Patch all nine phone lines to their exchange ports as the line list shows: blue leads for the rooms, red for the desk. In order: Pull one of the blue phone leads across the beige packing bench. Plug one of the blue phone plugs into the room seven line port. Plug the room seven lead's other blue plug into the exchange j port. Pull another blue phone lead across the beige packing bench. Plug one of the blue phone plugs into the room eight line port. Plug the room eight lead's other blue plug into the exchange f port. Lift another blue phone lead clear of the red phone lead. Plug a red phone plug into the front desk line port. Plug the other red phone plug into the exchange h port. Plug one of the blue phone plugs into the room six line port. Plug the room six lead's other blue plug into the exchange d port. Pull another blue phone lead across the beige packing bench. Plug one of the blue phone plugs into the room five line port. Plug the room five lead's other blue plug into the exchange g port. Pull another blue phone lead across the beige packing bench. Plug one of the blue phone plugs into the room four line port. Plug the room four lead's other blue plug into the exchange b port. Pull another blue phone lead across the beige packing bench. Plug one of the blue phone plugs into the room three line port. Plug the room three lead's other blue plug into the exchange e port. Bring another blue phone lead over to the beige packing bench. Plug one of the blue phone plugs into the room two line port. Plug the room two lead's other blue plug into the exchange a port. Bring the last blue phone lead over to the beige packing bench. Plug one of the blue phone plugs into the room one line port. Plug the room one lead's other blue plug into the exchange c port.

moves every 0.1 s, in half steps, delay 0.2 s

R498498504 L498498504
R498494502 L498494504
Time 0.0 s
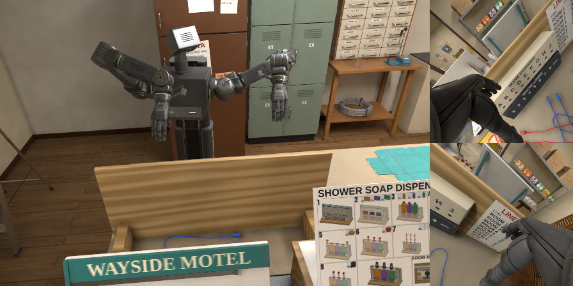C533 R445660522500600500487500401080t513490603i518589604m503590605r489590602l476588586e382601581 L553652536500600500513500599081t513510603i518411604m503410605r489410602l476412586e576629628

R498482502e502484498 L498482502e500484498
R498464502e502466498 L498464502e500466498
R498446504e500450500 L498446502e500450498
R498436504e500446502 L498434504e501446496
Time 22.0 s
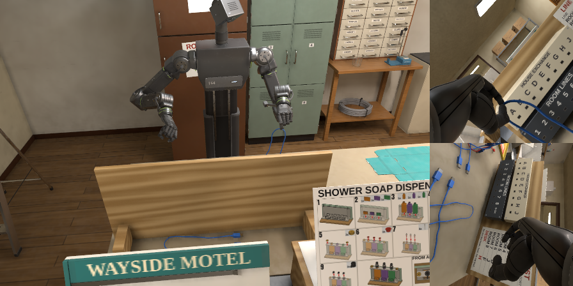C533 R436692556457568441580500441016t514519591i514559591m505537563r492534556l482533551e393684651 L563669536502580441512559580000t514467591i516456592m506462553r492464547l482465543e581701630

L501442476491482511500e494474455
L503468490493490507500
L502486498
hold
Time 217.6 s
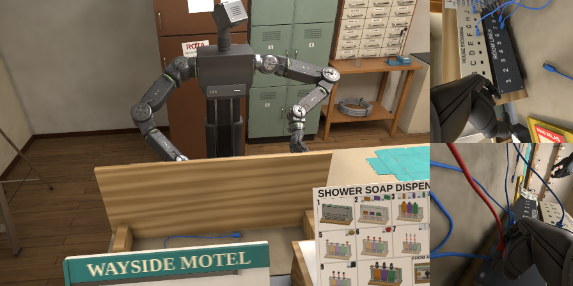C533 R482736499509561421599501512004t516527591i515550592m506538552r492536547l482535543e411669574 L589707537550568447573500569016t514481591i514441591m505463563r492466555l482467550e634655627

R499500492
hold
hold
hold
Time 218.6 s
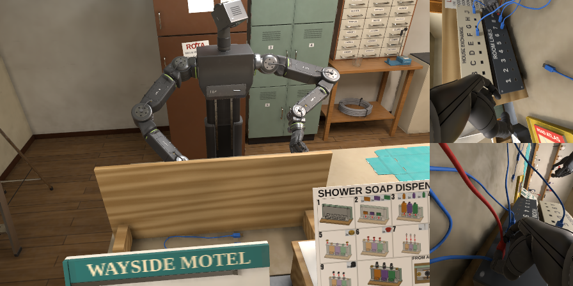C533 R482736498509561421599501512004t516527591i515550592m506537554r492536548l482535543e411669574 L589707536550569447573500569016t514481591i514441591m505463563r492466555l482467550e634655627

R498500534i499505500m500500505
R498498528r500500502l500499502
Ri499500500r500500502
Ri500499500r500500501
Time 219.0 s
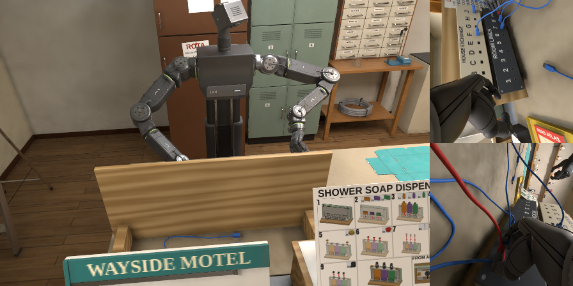C533 R482737502509561421599501512008t515524590i515555592m506536561r492534554l482533550e409668576 L589707536550569447573500569016t514481591i514441591m505463563r492466555l482467550e634655627

Rt500503500i500497500l501500500
Rt500505500i501495500
Ri501495500
Ri501495500
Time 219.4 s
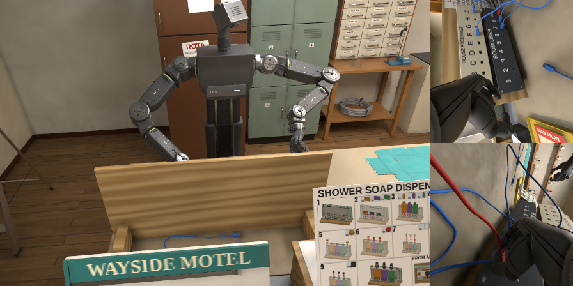C533 R481737503509561421599501512007t515525591i515554592m506536562r492534555l482533550e409668576 L589707536550569447573500569016t514481591i514441591m505463563r492466555l482467550e634655627

Ri500496500
Rt500501500
Rt500502500
Rt500501499i500497499
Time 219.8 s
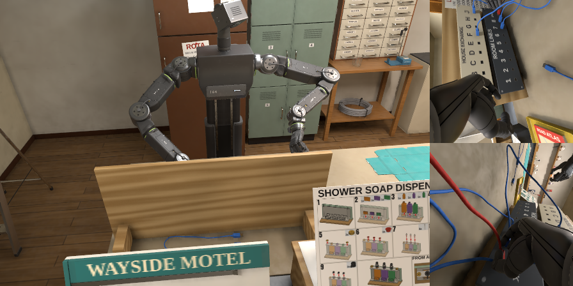C533 R481737503509561421599501512001t515529591i515548592m506536562r492534555l483533550e409668576 L589707536550569447573500569016t514481591i514441591m505463563r492466555l482467550e634655627

Rt500505497i501494497m500500498r500500498l500500499
R499500494t500502500i500501500m500501500r499500500l500500501
R500500488r500500501
R500498482r500500501l500500501
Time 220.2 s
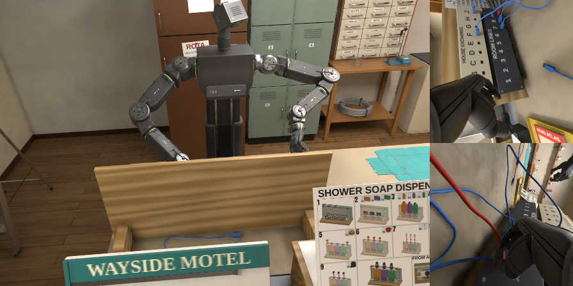C533 R481737503509561421599501512000t515530590i516546591m506536561r492534554l482533549e409669576 L589707536550569447573500569016t514481591i514441591m505463563r492466555l482467550e634655627

R501498480t499502500
R501498478
R499498474t498501500i500498499
R499498474t499504499i501494498m500499498r500500498l500500498
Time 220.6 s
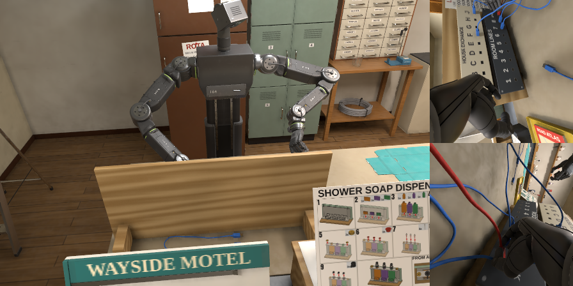C533 R482737501509561421599501512000t516532590i516549591m506537562r492534556l482533550e410669575 L589707537550568447573500569016t514481591i514441591m505463563r492466555l482467550e634655627

Rt499508497i501490496m500500497
Rt500513494i503486493r500500497l501500498
Rt500514493i503485492m500500497l501500498
Rt500512493i503487493m500500497r500500498
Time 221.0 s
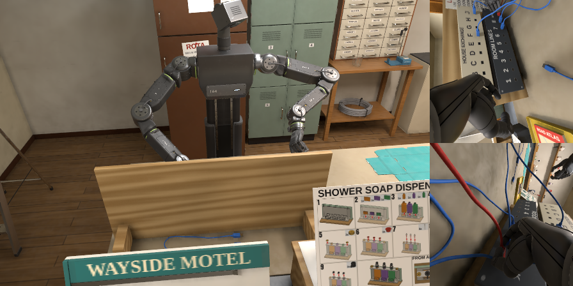C533 R482737500509561421599501512000t517532589i516547590m506537560r492534554l482533548e411669575 L589707537550568447573500569016t514481591i514441591m505463563r492466555l482467550e634655627

Rt499511494i502488494r500500498l500500498
Rt499511495i502489495 L500500500
R497498494t498506497i501493497m500500501 L505502507500494500500
R498498502t497497501i499501500m500500503r500500502l500500501 L514506520500484500500
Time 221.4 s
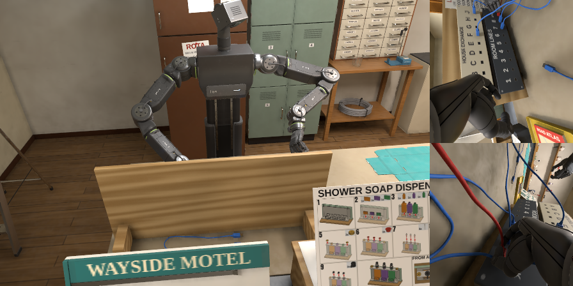C533 R482737500509561421599501512000t517533588i517546590m506537557r492534551l482533546e411669575 L589707537550568447573500569016t514481591i514441591m505463563r492466555l482467550e634655627

R497492508t498491502i499508501m500500505r500500504 L529514542500468500500
R498486516t498490503i499509501m500500502 L543518562500454500500
R497474538t498491502i498509501m499500503r500500502l500500501 L553522577500442500500
R494468564t499496501i499503501r500500501l500500501 L560522584500436498500
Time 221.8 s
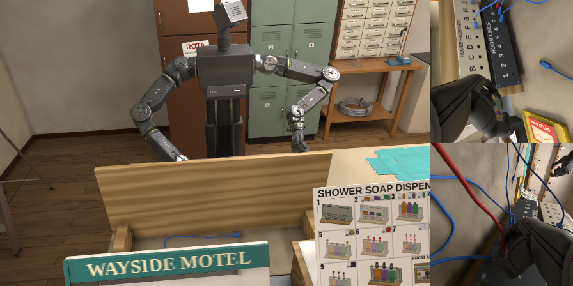C533 R482736500509561421599501512005t515527590i515552591m506537561r492533554l482533547e410668575 L593709542557569456561500579016t514481591i514441591m505463563r492466555l482467550e634654629

R493468590t499500500m500500502l500500501 L563524589500434498500
R489474601502502500500t500497500i500503500l500500501e452462528 L558522582500436498500
R484480583502506500500l500500501e463468524 L539520561500450500500r500500501e490540531
R479484554502508500500l500500502 L525514541500464500500e476578561
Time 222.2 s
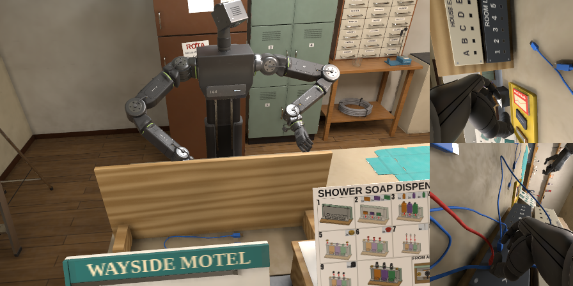C533 R481731513508561421599501511011t514523591i514556592m505537562r492533555l482533548e402662579 L604713557570569480528500596016t514481591i514441591m505463563r492466555l482467550e635652632

R476484531502510500500 L520510531500474500500e456612595
R475484523502512500500 L530506534501476496500e440616609
R473482523502512498500 L532506536501478496500e431604600
R473484523500512498500 L530506534501478496500e429588582
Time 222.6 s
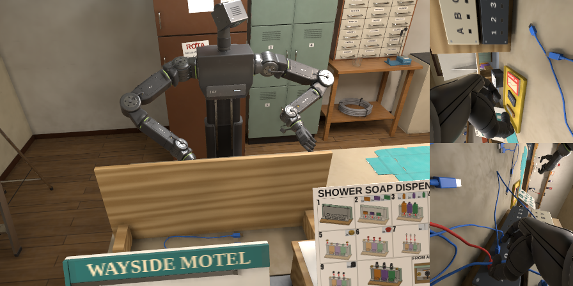C533 R477728521503562421600501505015t514520591i514559592m505537563r492533555l482533550e397658582 L608716564571570493510500600016t514481591i514441591m505463563r492466556l482467550e629667645

R467482520502516498500 L526508532500476498500e421586569
R441468517504530499500 L537512545500464498500e379608577
R410450511506548499500 L550520565500450498500e337620580
R384436510506560499500 L562524582500440498500e316612565
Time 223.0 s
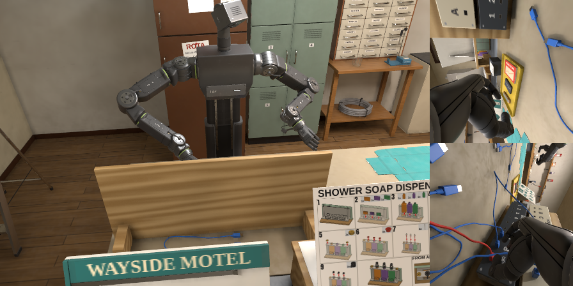C533 R470725524496563422600500495015t514520591i514559592m505537563r492533555l482533550e393655586 L614717570572569504495500600016t514481591i514441591m505463563r492466556l482467550e615683659

R376432509506564499500 L567526589501434496500e322592536
R378436509506562499500 L567528589502432496500e342572508
R386440506506558499500 L568528587502432498500e363558485
R411452503506546499500 L566528583500436498500e383546467
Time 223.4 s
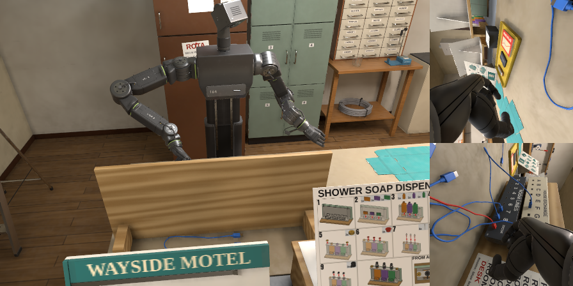C533 R449714526470566431592500460015t514520591i514559592m505537563r492533555l482533550e385646597 L625721585566569530459500591016t514481591i514441591m505463563r492466556l482467550e585700667

R437466502504534499500 L563526578500440498500e407538458
R468480502 L549520563500452498500e433528459
L535514543502466498500e458518464
L519508523
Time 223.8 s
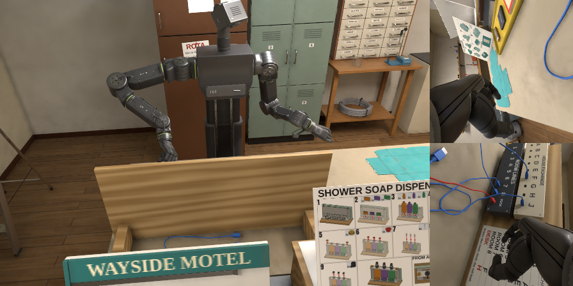C533 R436707527457569441581500441015t514520591i514559592m505537563r492533555l482533550e382642604 L635726599551569551429500571016t514481591i514441591m505463563r492466556l482467550e568707661

L509504509500492500500
hold
hold
hold
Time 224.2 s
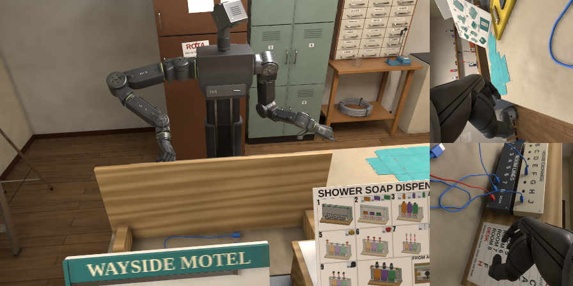C533 R435707526456568442580500440015t514520591i514559592m505537563r492533555l482533550e382642605 L637727602547568556424500565016t514481591i514441591m505463563r492466556l482467550e566708659

hold
hold
L504500501
R502498502
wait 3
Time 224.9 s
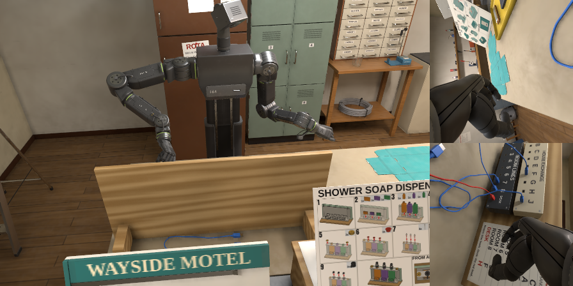C533 R435707526456568442580500440015t514520591i514559592m505537563r492533555l482533550e382642605 L637727602547568556424500565016t514481591i514441591m505463563r492466556l482467550e566708658

B500498499
B500492495
B499484489
B498475482
B498466476
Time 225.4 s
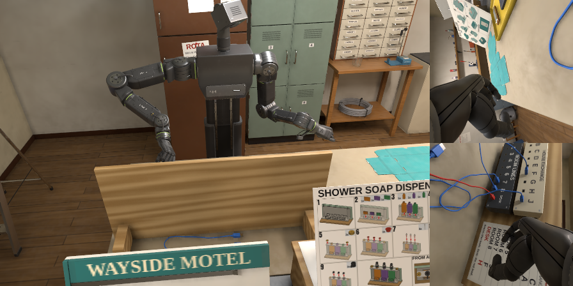C533 R433707527455568442579501439015t514520591i514559592m505537563r492533555l482533550e378642606 L636727601547569555424499566016t514481591i514441591m505463563r492466556l482467550e563708657

B497458472
B496452467
B496447463
B495442460
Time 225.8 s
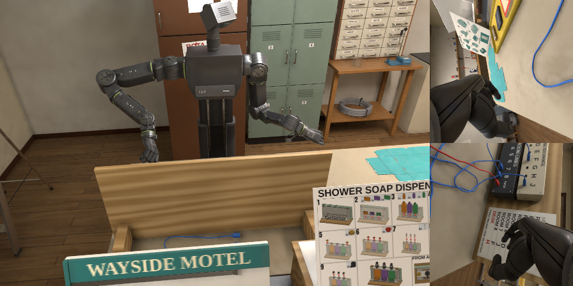C533 R408707533451568446575501434015t514520591i514559592m505537563r492533555l482533550e358642618 L616727592552568552429500571016t514481591i514441591m505463563r492466556l482467550e546708653

L500498502 B495437457
B494435455
B494434454
B494433454
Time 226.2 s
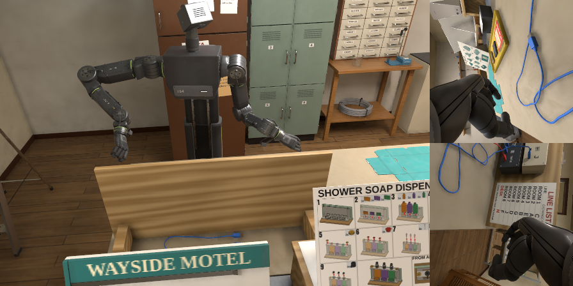C533 R369707547445568452566501425015t514520591i514559592m505537563r492533555l482533550e329642638 L583727580557568545439500579016t514481591i514441591m505463563r492466556l482467550e520708650

R504498502 B495434455
B495437456
B495440458
B495444462
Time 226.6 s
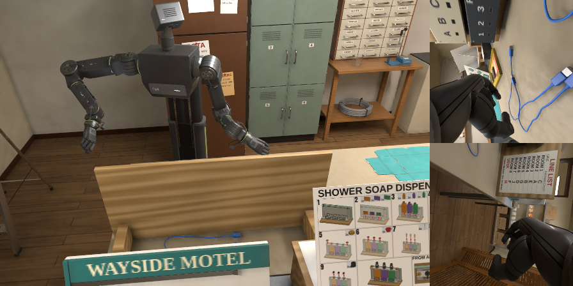C533 R328707568439568460555500417015t514520591i514559592m505537563r492533555l482533550e301642663 L544726572563568537450500587016t514481591i514441591m505463563r492466556l482467550e492708649

B496450466
B496457470
B497464475
B498471480
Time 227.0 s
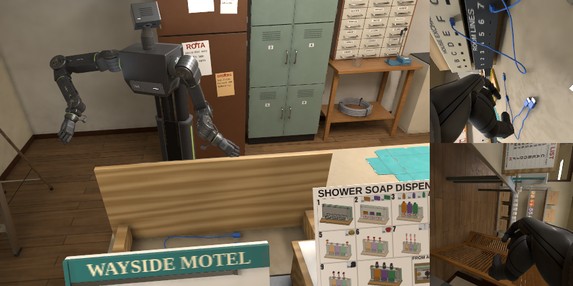C533 R297707590435568467546500411015t514520591i514559592m505537563r492533555l482533550e282642686 L512726569567568529460500592016t514481591i514441591m505463563r492466556l482467550e471708652

B499480486
B500489492
L504502499500500500500
hold
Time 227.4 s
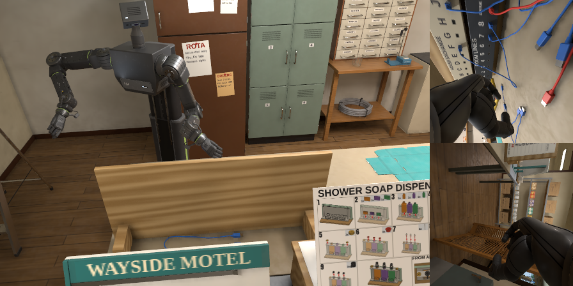C533 R283707601433568470541500409015t514520591i514559592m505537563r492533555l482533550e274642695 L496726569568568526465500594016t514481591i514441591m505463563r492466556l482467550e461708653

hold
hold
hold
hold
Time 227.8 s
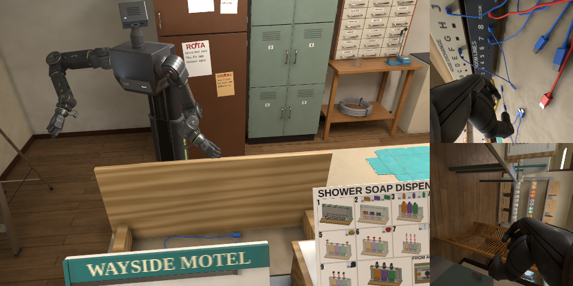C533 R283707601433568471541500409015t514520591i514559592m505537563r492533555l482533550e274642696 L496727569568568526465500594016t514481591i514441591m505463563r492466556l482467550e461708653

L502500502
hold
hold
hold
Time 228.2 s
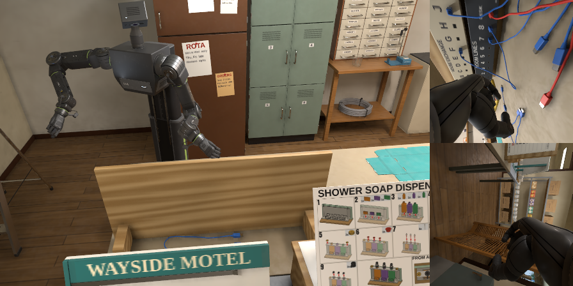C533 R283707601433568471541500409015t514520591i514559592m505537563r492533555l482533550e274642696 L496727569569568526465500594016t514481591i514441591m505463563r492466556l482467550e461708653

hold
L502508502
L502520502
L502540502
L504556501
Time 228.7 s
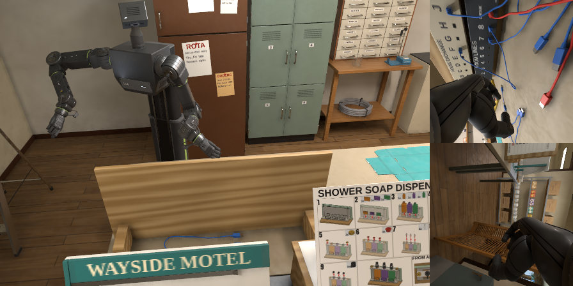C533 R283707601433568471541500409015t514520591i514559592m505537563r492533555l482533550e274642696 L496727569569568526465500594016t514481591i514441591m505463563r492466556l482467550e461708653

L504568501500502500500
L504570502
L502558502
L502540502
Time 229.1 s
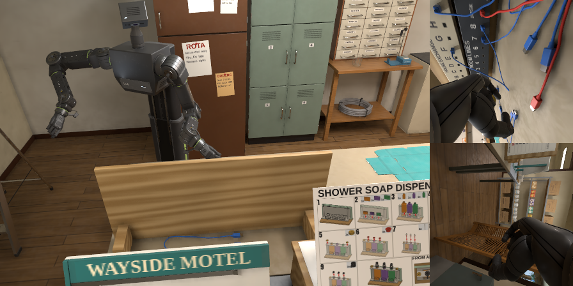C533 R283707601433568471541500409015t514520591i514559592m505537563r492533555l482533550e274642696 L496737569569568526465500594016t514481591i514441591m505463563r492466556l482467550e460708654

L502522502
hold
hold
L502500500
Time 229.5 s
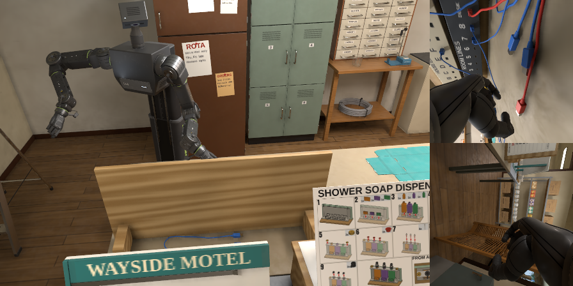C533 R283707601433568471541500409015t514520591i514559592m505537563r492533555l482533550e274642696 L497744569569568525466500594016t514481591i514441591m505463563r492466556l482467550e459708655

hold
L502500500
L504506502500502500500
L508514503
L513526506498506500500e517494510
L517536508498506502500e531490510
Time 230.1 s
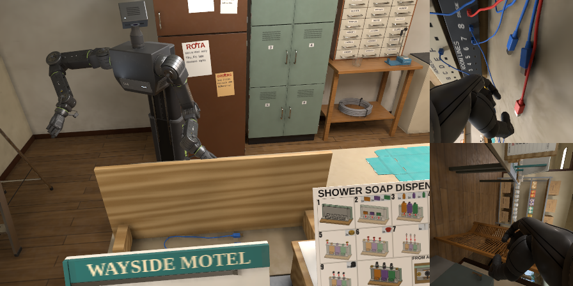C533 R283707601433568471541500409015t514520591i514559592m505537563r492533555l482533550e274642696 L497744569569568525466500594016t514481591i514441591m505463563r492466556l482467550e459708655

L515540508500506502500e535488508
L509536505500504502500e530490502
L506526503e525494497
L502518502e521496497
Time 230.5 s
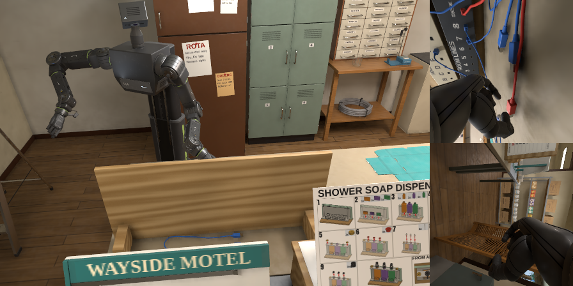C533 R283707601433568471541500409015t514520591i514559592m505537563r492533555l482533550e274642696 L499750570570568522469500595016t514481591i514441591m505463563r492466556l482467550e464706656

Le514496498
hold
L502500500
hold
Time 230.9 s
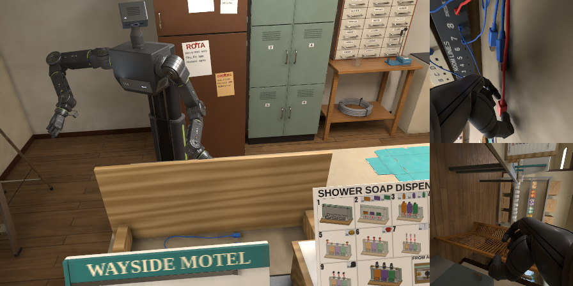C533 R283707601433568471541500409015t514520591i514559592m505537563r492533555l482533550e274642696 L499753570570568522470500595016t514481591i514441591m505463563r492466556l482467550e467705656

hold
Lt501495500i501504501
hold
Li501505500
Li500505500
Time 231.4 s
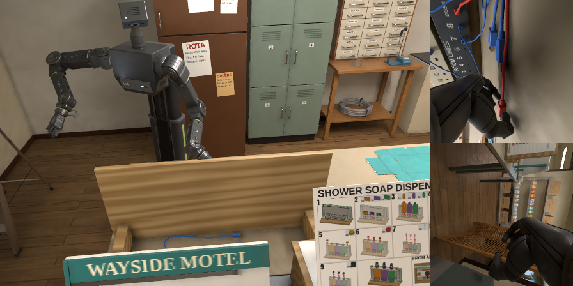C533 R283707601433568471541500409015t514520591i514559592m505537563r492533555l482533550e274642696 L499753570569569522470500595013t514479591i515443592m505463563r492466556l482467550e467705656

Lt500499500i500505500
Lt500498500i500505500
Lt500498500i500505500
Lt500497500
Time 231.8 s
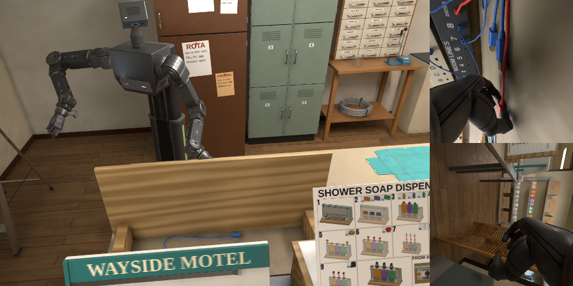C533 R283707601433568471541500409015t514520591i514559592m505537563r492533555l482533550e274642696 L499753570569569522470500595007t514475591i515448592m505463563r492466556l482467550e467705656

Lt501497498i501504497m500500499r500500499l500500499
Lt502488494i503512492m500500497r500500498l500500498
Lt502482489i504517487r500500497l501500498
Lt502487493i503513492m500500497l501500498
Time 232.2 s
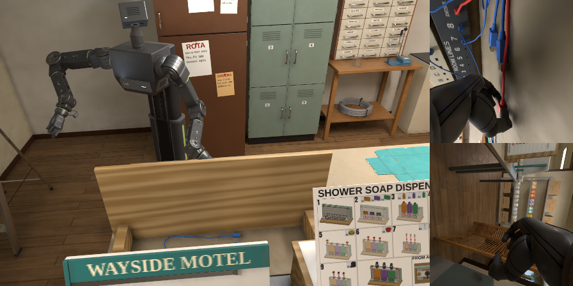C533 R283707601433568471541500409015t514520591i514559592m505537563r492533555l482533550e274642696 L499753570569569522470500595005t515474590i515451591m505463562r492466555l482467550e467705656

Lt501490496i502510495m500500497r500500498l501500498
Lr500500498
Lm500500497r500500498l500500498
Lt501491496r500500498l500500498
Li502509495m500500497r500500498
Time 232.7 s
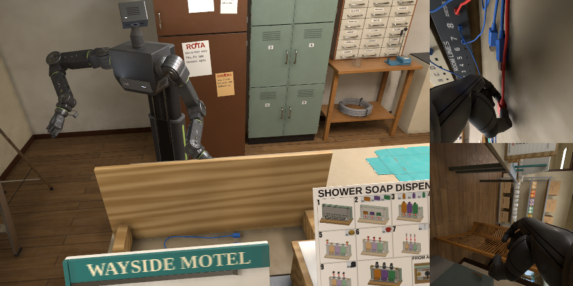C533 R283707601433568471541500409015t514520591i514559592m505537563r492533555l482533550e274642696 L499753570569569522470500595005t515474590i515451592m505463558r492466552l483467547e467705656

Lr500500498l500500498
Lm500500498r500500498e516496498
Lt501489495i501511494m500499498r500499498l500499498e543488493
Lt502487494i501513493e566478486
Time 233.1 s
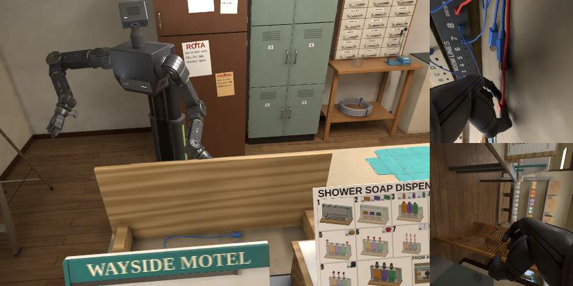C533 R283707601433568471541500409015t514520591i514559592m505537563r492533555l482533550e274642696 L499753570570569522470500595004t515474590i517451592m505463554r492467549l482467544e468705656

Lt502485492i501514491e577470480
L502496502t502484491i500516490r500499499l500499499
L502482502t502483490i503516489
L501460496500510500500t502486493i503514492
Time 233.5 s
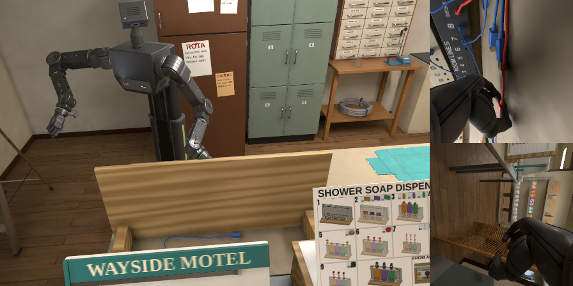C533 R283707601433568471541500409015t514520591i514559592m505537563r492533555l482533550e274642696 L499753570570568522470500595005t515474590i515451592m505462553r492466548l482466543e479701653

L498440488500522500500t501491496i501509495m500500499r499499499
L499440478500540500500t501493497i501507496
L498454471500552500500
L496474467500560500500i501508496r500499500
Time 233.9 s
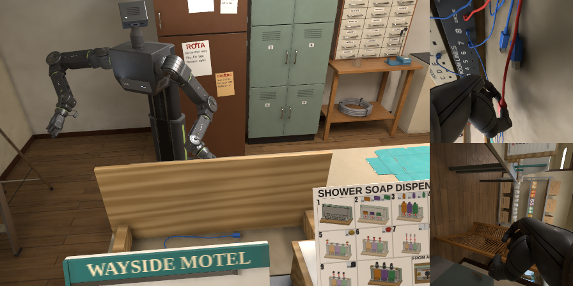C533 R283707601433568471541500409015t514520591i514559592m505537563r492533555l482533550e274642696 L499745568572568514481500598005t515474591i515451592m506462552r491464547l482465543e484697655

L494484467500562500500t501491496i501509495
L494490465500562500500t501489495i501511494m500500501
L496492465500564500500t501487494i502512493
L498494466500564502500t502486493i503513492
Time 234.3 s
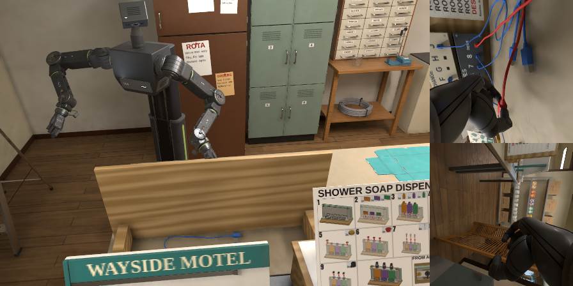C533 R283707601433568471541500409015t514520591i514559592m505537563r492533555l482533550e274642696 L498741561572568488517500599005t515474590i515451592m506462552r491464547l482465543e496688656

L498492466500564502500t502485492i503514491
L499490464500564502500e563426466
L499488464500564500500e558426457
L499484462500564500500t501486493e551428450
